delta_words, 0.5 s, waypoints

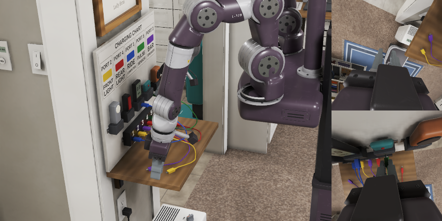R -56 813 1727, -50 85 19, 36 0 93, 11. L -61 853 1261, -17 98 4, 20 0 98, 24. Base. Camera 983, -2 46 89, 100 4 0

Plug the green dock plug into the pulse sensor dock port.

R left 15 up 1 away 5 tipaway 0 close 11 L right 1 B500500500
